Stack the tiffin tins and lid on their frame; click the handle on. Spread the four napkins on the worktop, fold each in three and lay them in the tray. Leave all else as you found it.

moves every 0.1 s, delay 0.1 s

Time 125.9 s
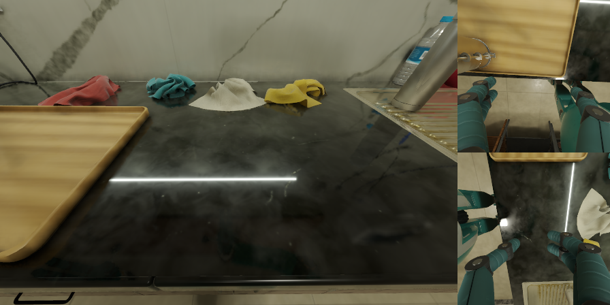C542 R491489298500600501495499600043t500469646i512530647m488529647e564429282 L407496272500600501600500501115t500567646i512434647m488434647e361433213 E500542

R506506510502486499500t500515496i500489497m500489497 Lt500493500i500511500m500511500
R507508512502484499500t500501500i500499500m500499500 Lt500495500i500511500m500511500
R507508513502483498500m500502501 Lt500495500i500511500m500511500
R507508513502482498500 Lt500494500i500511500m500511500
R507508512502482499500 Lt500492500i500511500m500511500
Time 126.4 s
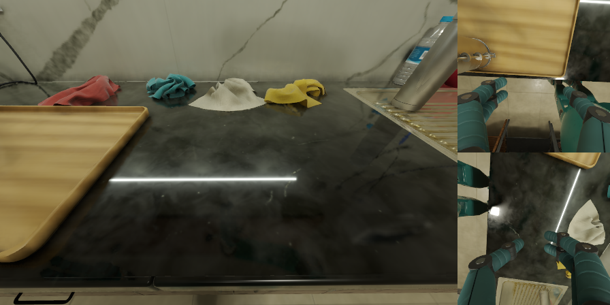C542 R495492304502600505466496594035t500474645i512525646m488525646e566432283 L407496272500600501600500501089t500556646i512451647m488451647e361433213 E500542

R507508512502483499500 Lt500492500i500511500m500511500
R507508512502483499500 Lt500491500i500512500m500512500
R507508513502483498500 Lt500491500i500512500m500512500
R508507513502483498500 Lt500491500i500511500m500511500
R508508512501483499500e505504500 Lt500491500i500506500m500506500
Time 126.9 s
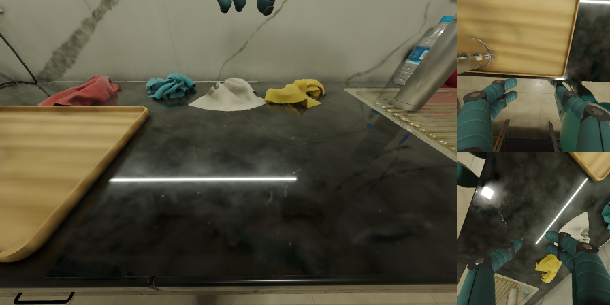C542 R499497311502600509437495577037t500472645i512526646m488527647e569437284 L407496272500600501600500501060t500544646i512467647m488467647e361433213 E500542

R507508513501483499500 Lt500489500i500504500m500504500
R507508513502483499500 Lt500488500
R507509512502483499500 Lt500489497i500510497m500510497
R508508512502483498500 Lt500497500i500501500m500501500
R508507512502483498500 Lt500499500i500499500m500499500
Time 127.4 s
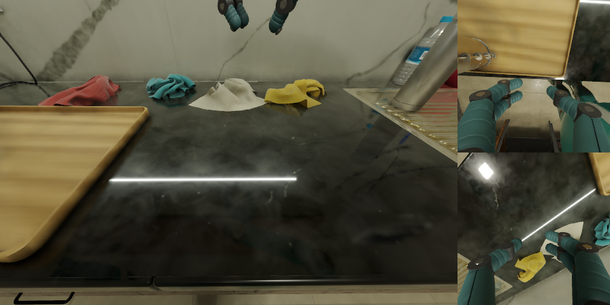C542 R503501318501599512415494553037t500472645i512526646m488527647e572440284 L407496272500600501600500501035t500528645i512476646m488476646e361432213 E500542

R507508513502483499500
R507508513502483499500 Lt500499500
R507508512502483499500
R507508512502483498500
R508508513502483498500
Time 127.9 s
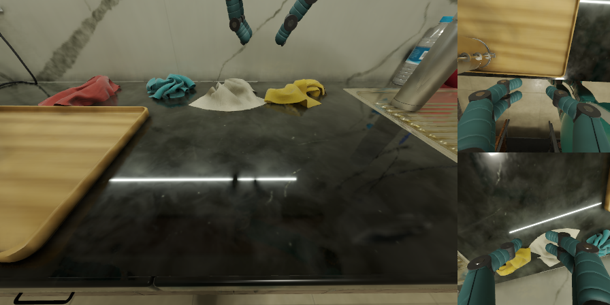C542 R507506325498599516403495522037t500472645i512526646m488527647e575445285 L407496272500600501600500501038t500528645i512473646m488473646e361432213 E500542

R508508513501482499500
R508508513502482499500e506504499
R507508512502483499500
R507508512502483498500
R507508513502483498500
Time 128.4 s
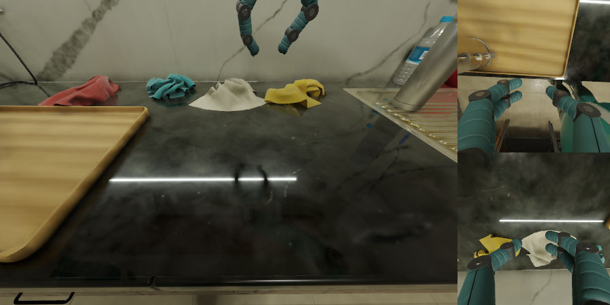C542 R511510332495598518401497488037t500472645i512526646m488527647e578448284 L407496272500600501600500501038t500528645i512473646m488473646e361433213 E500542

R507507512502483499500
R507506511501485499500
R506506509501488499500
R504505506501491499500
R503503504501494500500
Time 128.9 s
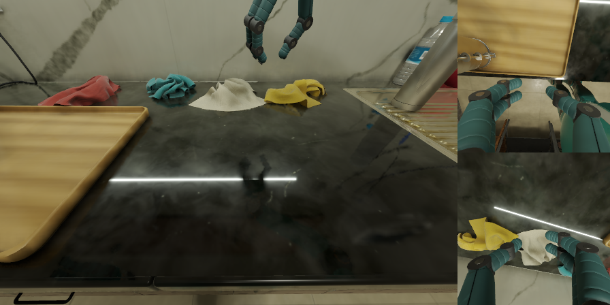C542 R514514338492598519408500462037t500472645i512526646m488527647e580452284 L407496272500600501600500501038t500528645i512473646m488473646e361433213 E500542

R501501503501497500500
hold
hold
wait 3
R500501499
hold
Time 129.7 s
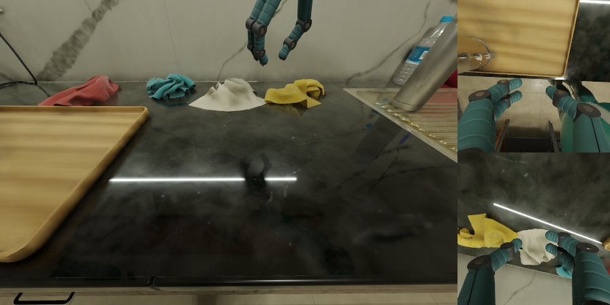C542 R515515339491598520409500458037t500472645i512526646m488527647e581452284 L407496272500600501600500501038t500528645i512473646m488473646e361433213 E500542

hold
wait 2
L500500501
L499500503501499499500
L498501506502498497500
L498502509502498496500
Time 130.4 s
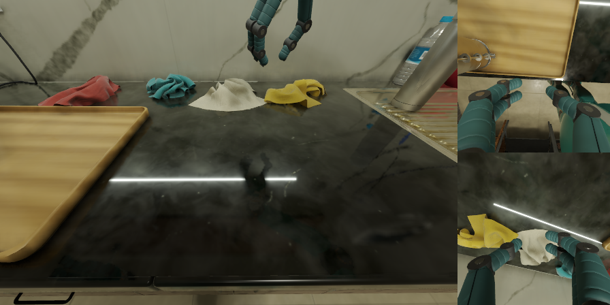C542 R515515339491598520409500458037t500472645i512526646m488527647e581453284 L407497273501600502600499502038t500528645i512473646m488473646e360433213 E500542

L498502511502498496500
L500503512503498495500e494516503
L501504515503498494500e490525507
L501505517503498493500e492524509
L504505520503499493500e494522512
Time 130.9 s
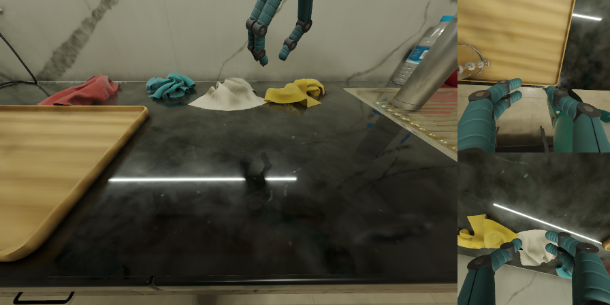C542 R515515339491598520409500458037t500472645i512526646m488527647e581452285 L406498280511599506599489506038t500528645i512473646m488473646e357441215 E500542

L507507521503500493500e496523516
R500503500499500500500e500503501 L511509523502501493500e498524520
R500499501e500497500 L514508525502501494500e500521522
L518508526502502494500e503520527
L522509526502504495500e506518530
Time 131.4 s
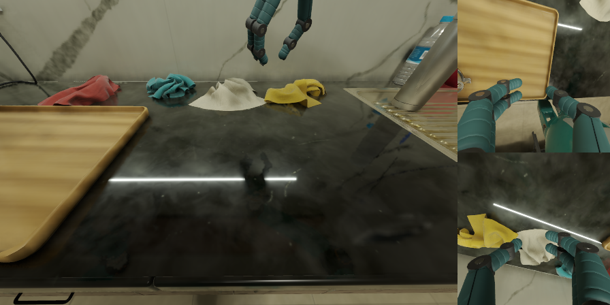C542 R515514339491598519409500458037t500472645i512526646m488527647e581452284 L412503292523597510597476504038t500528645i512473646m488473646e356454224 E500542

L526508526502505497500e509514533
L529507526502506498500e512510535
L531508524501507499500e515507537
L532505523502507501500e518501536
L533504521502508503500e521497536
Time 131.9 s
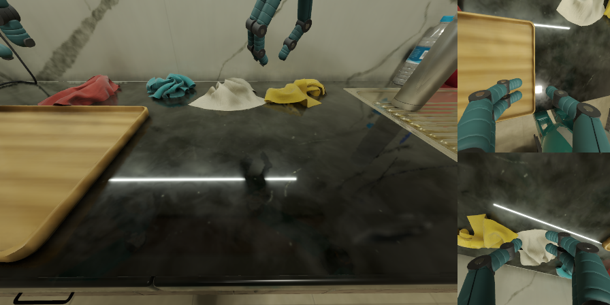C542 R515515339491598519409500458037t500472645i512526646m488527647e581452284 L428507307529595509596472493038t500528645i512473646m488473646e361461243 E500542

L533502519503508504500e523493535
L531502518503508506500e524491532
L528501516503507507500e524488529
L525498514504507507500e524485524
L522500512503506507500e523486521
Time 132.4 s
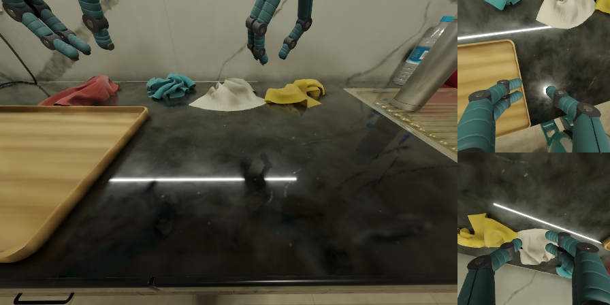C542 R515514339491598519409500458037t500472645i512526646m488527647e581452284 L445508317520598510596483477038t500528645i512473646m488473646e374457262 E500542

L519497511504505506500e521484517
L515499510504505506500e519486514
L512498508503504506500e517488512
L510497507503503505500e514489509
L507499505502502504500e510493506
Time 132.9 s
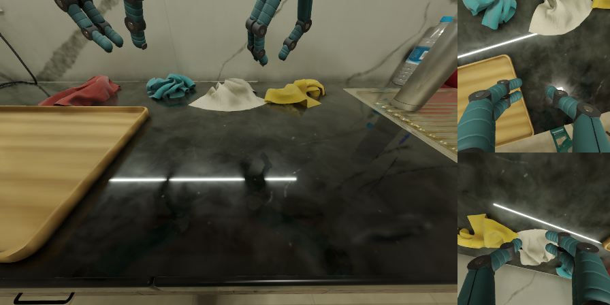C542 R515515339491598519409500458037t500472645i512526646m488527647e580452284 L453507322510598515595495468038t500528645i512473646m488473646e385450271 E500542

L504499503e506495503
L502499501501501501500
hold
L500500500500500500500
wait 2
R500502502 L501501503
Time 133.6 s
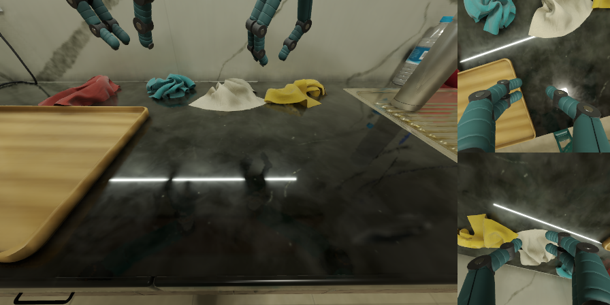C542 R515515339491598519409500458037t500472645i512526646m488527647e580452284 L455507324506598517594500466038t500528645i512473646m488473646e389447273 E500542

R500505505500499500500 L503503507501501500500
R500508508500498501500 L506507512
R500509510500497501500 L509510515501502500500
R499511513500497501500 L511513519502502500500
R499513515500497502500 L512515523502502500500
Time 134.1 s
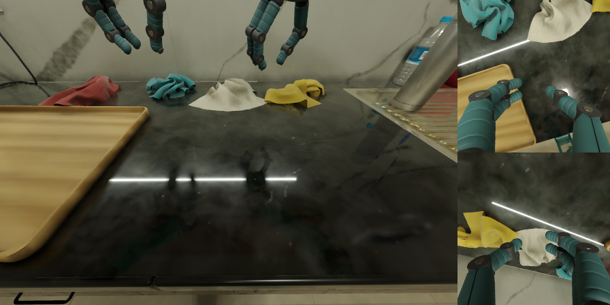C542 R515518342490598519411499455037t500472645i512526646m488527647e579454285 L457510329506598518593501464038t500528645i512473646m488473646e392449276 E500542

R499514516500496502500 L512516525502503500500
R499514516500496501500 L513517524503503501500
R499514516501496501500 L512517524503503501500
R499514516501496502500 L512516524502503500500
R500514515500497502500 L513516524502503500500
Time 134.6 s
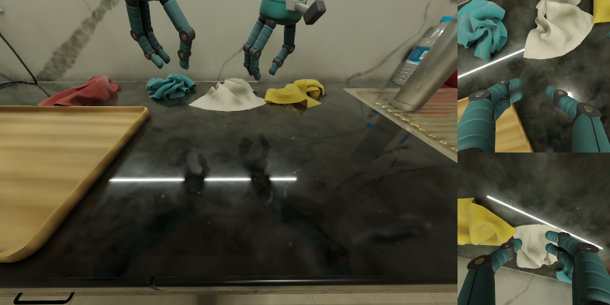C542 R514525351486597518414497449037t500472645i512526646m488527647e574461287 L464519342506598521591503459038t500528645i512473646m488473646e402456283 E500542

R499516514500497501500 L513517524502502500500
R498516512 L512518522502502500500
R499517510500498501500 L510520519502502500500
R499519508 L508525515
R498520506 L506528511
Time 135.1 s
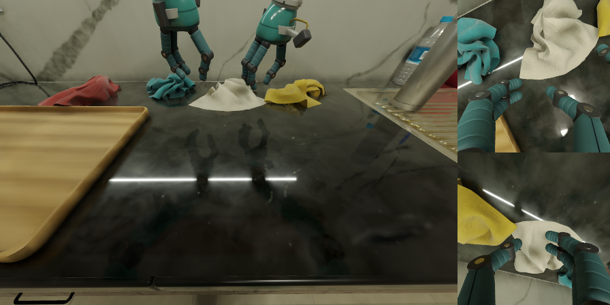C542 R514534358482597517417495445037t500472645i512526646m488527647e568468288 L470529354507597523589505455038t500528645i512473646m488473646e415463287 E500542

R498518505 L504525508
R498514503 L503520506
R498510502 L502515504
R500508502 L502512503
hold
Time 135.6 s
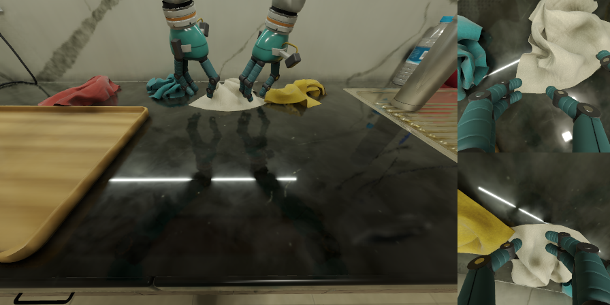C542 R513543361482597517417494444037t500472645i512526646m488527647e563473289 L473541358507597524589505455038t500528645i512473646m488473646e421470288 E500542

L500502500
hold
hold
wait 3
L500502500
hold
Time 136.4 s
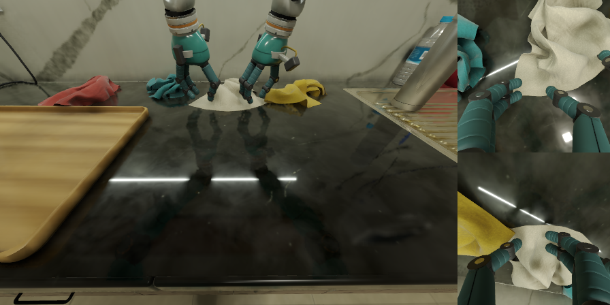C542 R513544361482597517417495444037t500472645i512526646m488527647e562474289 L473543359507597524589505455038t500528645i512473646m488473646e422471288 E500542

hold
hold
hold
R500502500 L501501500
R499503500 L501502501
R499503500 L500503501
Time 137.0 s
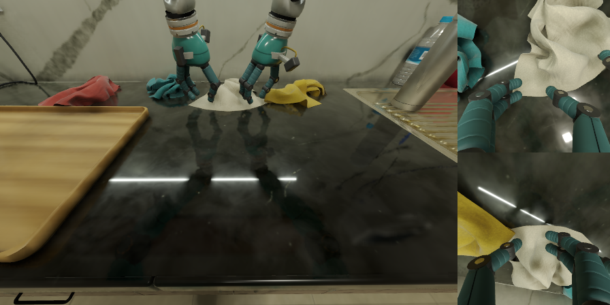C542 R513544361482597517417495444037t500472645i512526646m488527647e562474289 L473544359507597524589505455038t500528645i512473646m488473646e422472288 E500542

R500502501 L500503501
R500502501 L500503501
R499503500 L500503500
R499503500 L500503500
R500503501 L500503501
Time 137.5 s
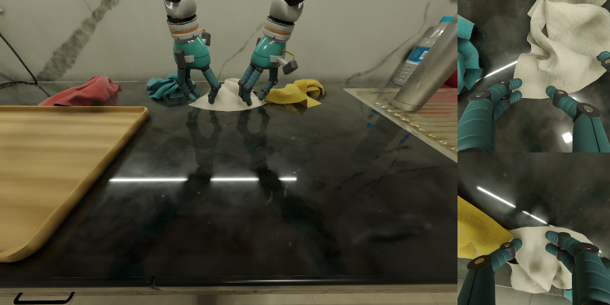C542 R512546361482597517417494444037t500472645i512526646m488527647e561475289 L473546359507597524589505455038t500528645i512473646m488473646e423473288 E500542

R500502501 L500502501
R499502501 L500502501
hold
L500501500
hold
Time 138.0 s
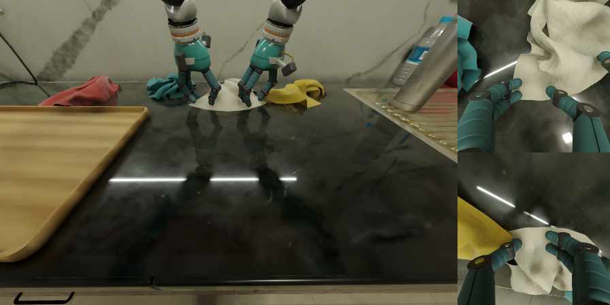C542 R512547362482597517417495444037t500472645i512526646m488527647e560476289 L473547360507597524589505455038t500528645i512473646m488473646e424473288 E500542

Rt500499500i500501500
hold
R500502500 L500501500
L500502501
Ri500502501 L500503501
R500503500 L501503501
L501503501
hold
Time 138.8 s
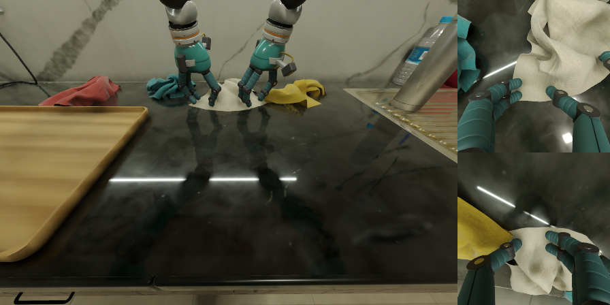C542 R512547362482597517417495444037t500472645i512526646m488527647e560476289 L473547360507597524589505455038t500528645i512473646m488473646e424474288 E500542

hold
Ri500503501
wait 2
Lm500500501
L500502500
Ri500504502
Rt500499501
hold
Lm500499501
R500503500t500504500i500497501m500496500 Lt500496500i500504500m500503501
Rt500506500i500495500m500495500 Lt500495500i500505500m500504500
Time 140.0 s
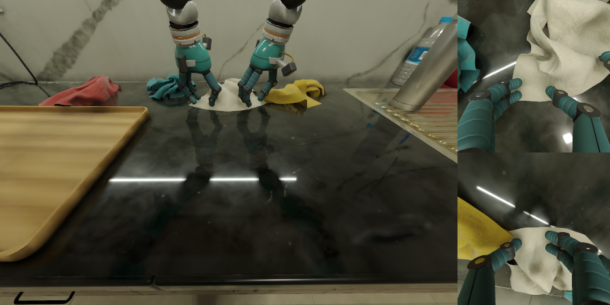C542 R512546362482597517417494444037t500472646i512526647m488527647e560476289 L473547360506597524589506455038t500528645i512473646m488473646e425474289 E500542

R500503500i500494500m500495500 Lm500505500
Rt500506500i500494500m500495500 Lt500495500i500505500m500505500
Rt500506500i500494500m500495500 Lt500495500i500505500m500505500
R502502501t500506500i500494500m500495500 Lt500495500i500505500m500505500
R502503501t500506500i500494500m500495500 Lt500495500i500505500m500505500
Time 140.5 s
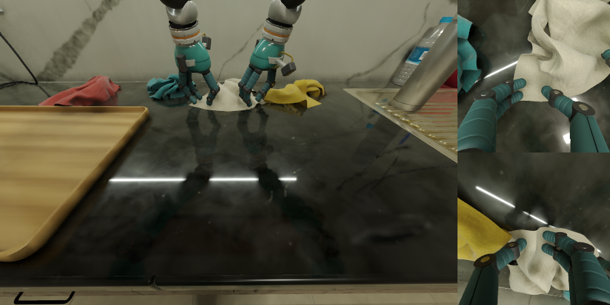C542 R512546361482597517417494444023t500481646i512522647m488519647e560476289 L473547360506597524589506455025t500520645i512481646m488476647e425474289 E500542

Rt500506500i500494500m500495500 Lt500495500i500505500m500505500
Rt500506500i500494500m500495500 Lt500495500i500505500m500505500
Rt500506500i500494500m500495500 Lt500495500i500505500m500505500
Rt500506500i500494500m500495500 Lt500495500i500505500m500506500
Rt500506500i500494500m500495500 Lt500495500i500505500
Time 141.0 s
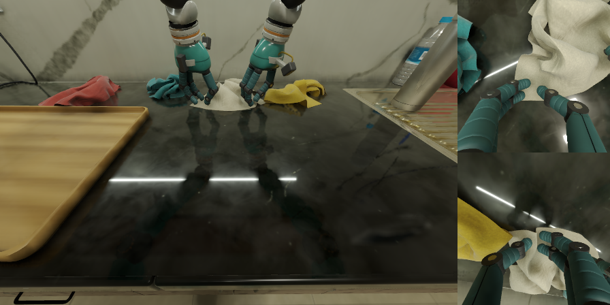C542 R512546361482597517417494444008t500490646i512516647m488512647e560476289 L473547360506597524589506455013t500513645i512488647m488479647e425474288 E500542

R502504501t500506500i500493500m500495500 Lt500495500i500505500m500506500
Rt500506500m500494500 Lt500495500i500505500m500506500
Ri500493499m500494499 Lt500495500i500505500m500506500
Rt500503499i500493499m500492499 Lt500495500i500505500m500506500
R502504501i500493499m500493499 Lt500495500i500505500m500506499
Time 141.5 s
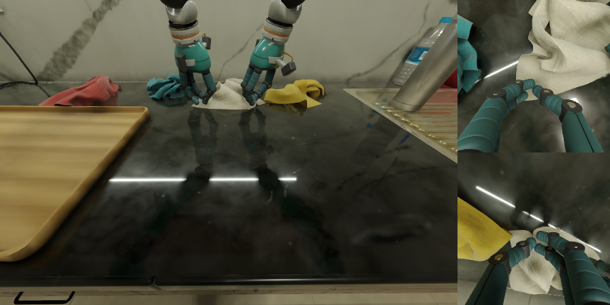C542 R511546361482597517417494444000t500496647i512511647m488508648e560476289 L473547360506597524589506455000t500506645i512494647m488484647e425474289 E500542

Ri500493499m500493499 Li500505500m500507500
Ri500493499
Ri500493499 Lm500506500
Ri500493499m500496498 Lm500507499
R503503501i500493499 Lm500507499
Rt500508497i500495498m500493497 Lm500507499
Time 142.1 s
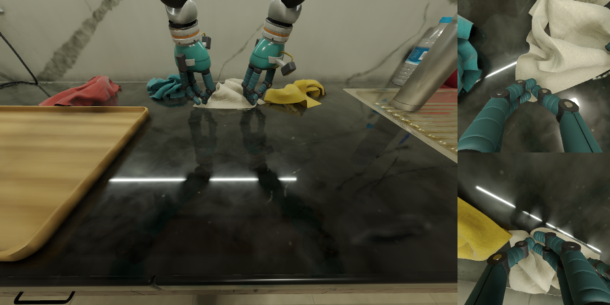C542 R511546361482597517417494444000t500493647i512508648m488505648e560476289 L473547360506597524589506455000t500504646i512496648m488489647e425474289 E500542

R502504501t500516492i500489494m500487494
Rt500523487i500483491m500481490 Lm500506499
Rt500525485i500481490m500479489 Lm500506500
Rt500524486
Ri500482491 Li500504498m500503500
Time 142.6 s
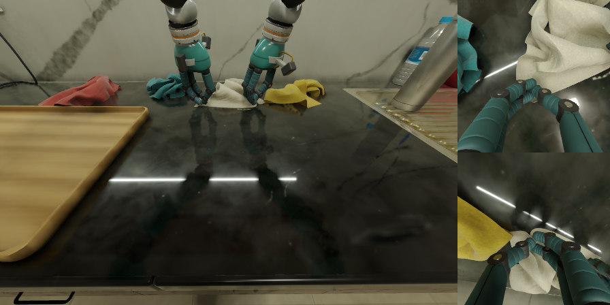C542 R512546362482597517417494444000t500495646i512506647m488504648e560476289 L473547360506597524589506455000t500504647i512496648m488495647e424474288 E500542

Lt500489495i500510495m500507496
L502504499t500482490i500516492m500513493
R501504500 Lt500477486i500520489m500516491
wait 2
L500503500i500518490
L500503501
hold
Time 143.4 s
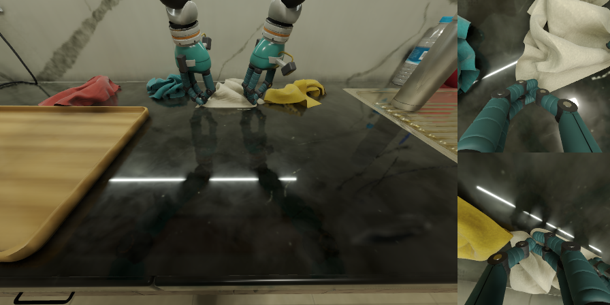C542 R512546361482597517417494444000t500495646i512506647m488503648e560476289 L473547360507597524589505455000t500500645i512498647m488498645e424474288 E500542

hold
L500504500
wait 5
L501503500
hold
hold
hold
hold
R501503501 L500500501500499500500t500485490i500514492m500510495
L501498500t500502497i500498497m500496499
L501495500499498500500t500522501i500480500m500480502
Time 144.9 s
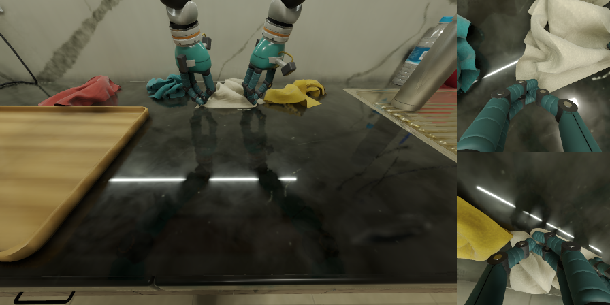C542 R512546362482597517417494444000t500495646i512506647m488503648e560476289 L473547360506597524589505455000t500500645i512498647m488498645e425474289 E500542

L500493500498496501500t500528501i500475500m500475502
L501493500497495501500t500524502m500478502
L501494501497495501500
L502496502497494500500
L502500501497494500500i500498500
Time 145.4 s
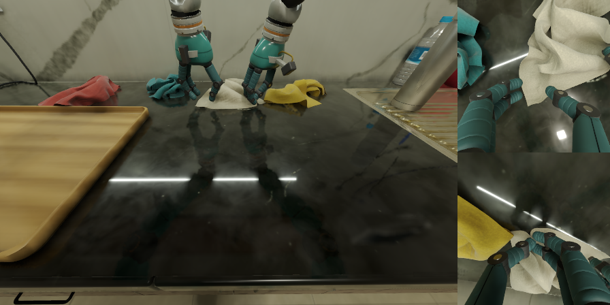C542 R512546362482597517417494444000t500495646i512506647m488503647e560476289 L473544360503598520593505463038t500528645i512474647m488473647e427472289 E500542

L502501502498494501500
L503500503498494501500
L503500502497494500500
L503500502497494500500
L502500502498495500500
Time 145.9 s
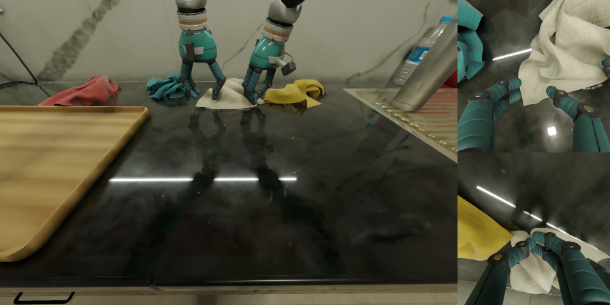C542 R512546362482597517417494444000t500495646i512506647m488503647e560476289 L475543361501599516596503474039t500529645i512472647m488472647e434472289 E500542

L502500501498496500500
L501501501
L501501501499498501500
hold
hold
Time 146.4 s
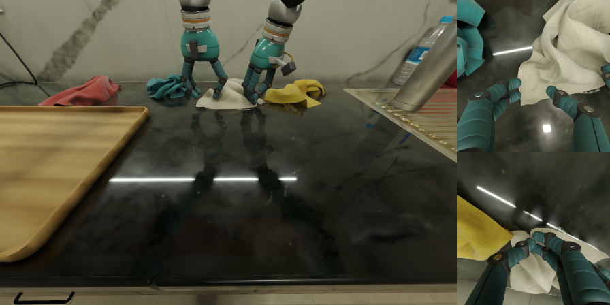C542 R512546362482597517417494444000t500495646i512506647m488503647e560476289 L475543361499599513598503479039t500529645i512472647m488472647e440473289 E500542

hold
hold
hold
L500503500
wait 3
L501502499499499500500
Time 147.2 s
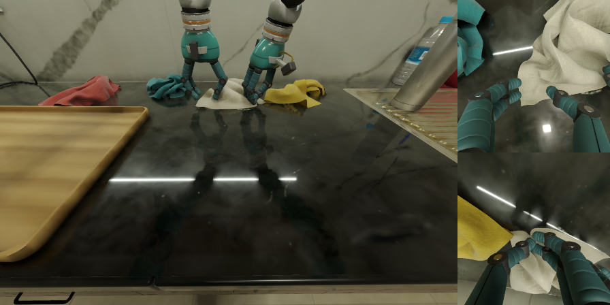C542 R512546362482597517417494444000t500495646i512506647m488503647e560476289 L475544361499599513598504479039t500529645i512472647m488472647e440473289 E500542

L502503498499498500500
L503504497499497499500
L503504496498496499500
L503504495498495500500
L503504495498495500500
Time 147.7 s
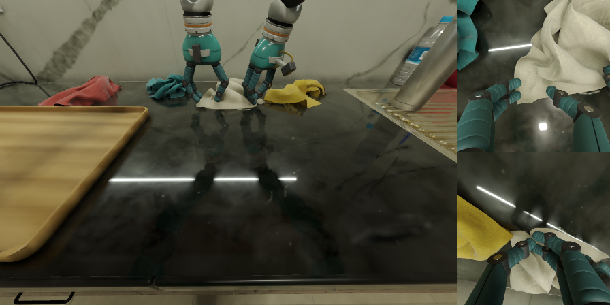C542 R512546362482597517417494444000t500495646i512506647m488503647e560476289 L477545359499599511599502485039t500529645i512472647m488472647e441474289 E500542

L502503496498497500500
L501502498499498500500
L501502499
hold
hold
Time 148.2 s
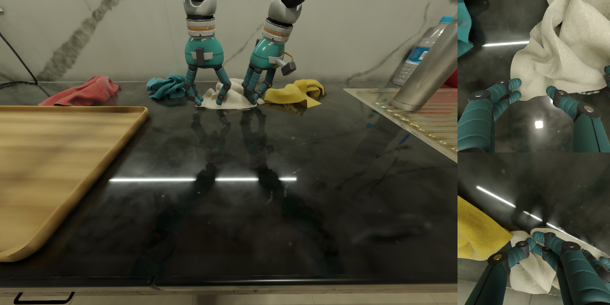C542 R512546362482597517417494444000t500495646i512506647m488503647e560476289 L478546358499600509599502489039t500529645i512472647m488472647e442474289 E500542

hold
hold
hold
L500499501
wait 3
L500501500
L500502500
L500504500
L500504501
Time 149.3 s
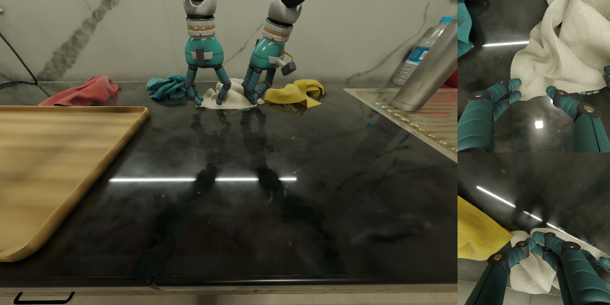C542 R512546362482597517417494444000t500495646i512506647m488503647e560476289 L478546358499600509599502489039t500529645i512472647m488472647e442474289 E500542

L500504501
L500503500
L500504500
hold
R501503500 L501504500
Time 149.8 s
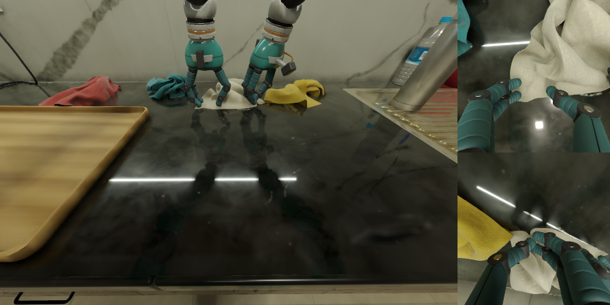C542 R512546362482597517417494444000t500495646i512506647m488503647e560476289 L477548358499600509599502489039t500529645i512472647m488473646e443475288 E500542

Lm500499501
hold
hold
Lt500501500
Lm500499502
L500503500
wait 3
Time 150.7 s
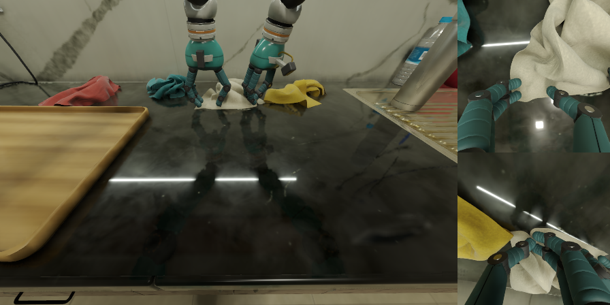C542 R512546362482597517417494444000t500495646i512506647m488503647e560476289 L477547358498600509599503489040t500529645i512472647m488473647e443475289 E500542

L501503500t500495500i500505500m500505500
L502503500
L504503500i500505500m500505500
L504503500t500496500i500505500m500505500
L504503500t500496500i500505500m500504500
L503503500t500496500i500505500m500504500
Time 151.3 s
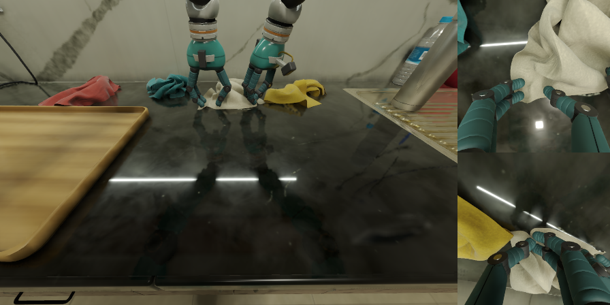C542 R512546362482597517417494444000t500495646i512506647m488503647e560476289 L478548358498600509599503489028t500523645i512479647m488478646e444475288 E500542

L504503500t500496500i500505500m500504500
L504503500t500496500i500505500
L504504499t500496500i500505500m500503501
L503504499t500496500i500505500m500503501
L503504499t500496500i500505500m500503501
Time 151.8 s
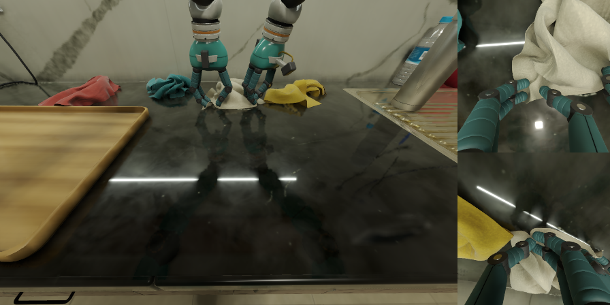C542 R512546362482597517417494444000t500495646i512506647m488503647e560476289 L480548358498600509599503489016t500517645i512486647m488483646e446475288 E500542

L504504500t500496500i500505500m500503501
L504504500t500496500i500505500m500503501
L504504499t500496501i500505500m500503501
L504504499t500496501i500506500m500503501
Lt500496500i500506500m500503501
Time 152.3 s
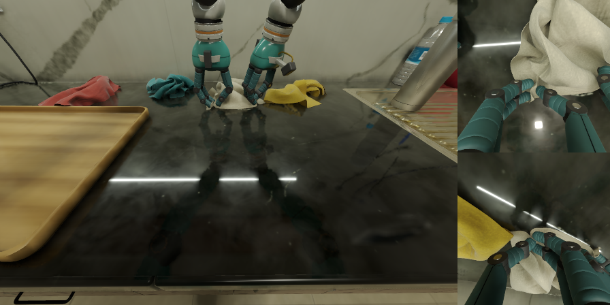C542 R512546362482597517417494444000t500495646i512506647m488503647e560476289 L482548358499600509599502489003t500511645i512492647m488489646e448475288 E500542

L503504500t500495500i500506500m500503501
Lt500495500i500506499m500503501
Lt500495500m500503501
Lt500499499m500504500
Lt500500499i500505498m500505500
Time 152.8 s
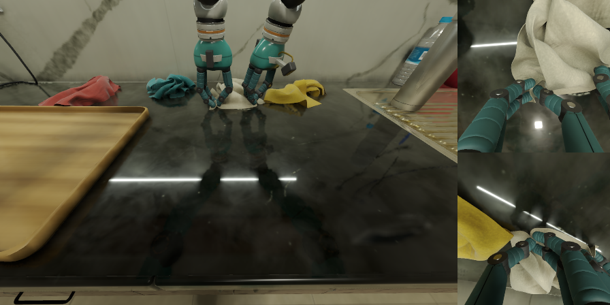C542 R512546362482597517417494444000t500495646i512506647m488503647e560476289 L483547358499600509599502489000t500507646i512495649m488493646e449475288 E500542

Lm500505500
Lt500498499m500499500
Lt500486494i500512494m500507496
Lt500476487i500521489m500515492
R500500499500501499500t500532478i500475486m500473484 L499502499t500466476i500530481m500524485
R499495497501502499500t500538470i500469481m500468479 L497499497t500463472i500533478m500528483
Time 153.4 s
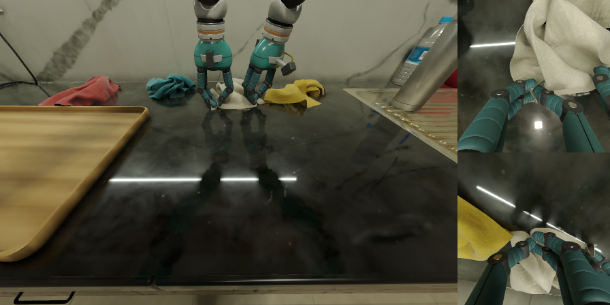C542 R512546362482597517417494444000t500495646i512506647m488503647e560476289 L483548358499600509599502489000t500507646i512496648m488495646e449475288 E500542

R497489494501504500500t500538469m500468478 L495493495501499499500m500527483
R495485491501505500500t500536471i500471482m500470480 L494486492502499499500i500533478
R494483489500506500500t500532477i500476486m500474484 L494481490503500499500
R495480487499507500500t500527483i500481490m500479488 L494478489503500498500
R495476488500507501500t500522487i500485492m500483491 L494475491502500498500
